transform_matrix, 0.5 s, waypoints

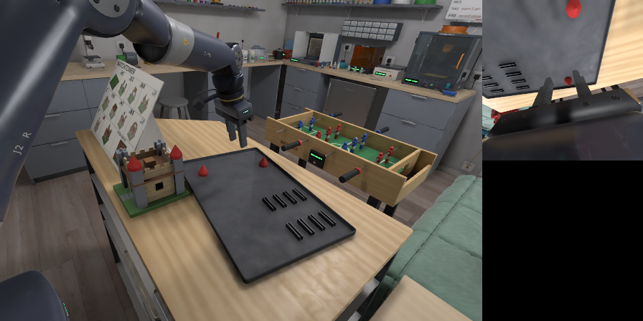R 650 235 126, 23 -1 -97, 3 100 0, 41. Base. Camera 238 -267 429, 56 66 -50, 78 -62 6
matrix: -0.973 0.026 0.231 0.650 0.025 1.000 -0.008 0.235 -0.232 -0.002 -0.973 0.126; gripper: 0.041
base: 0.000 0.000 0.000

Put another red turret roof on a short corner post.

matrix: -0.926 0.027 0.377 0.763 0.025 1.000 -0.009 0.229 -0.377 0.002 -0.926 0.065
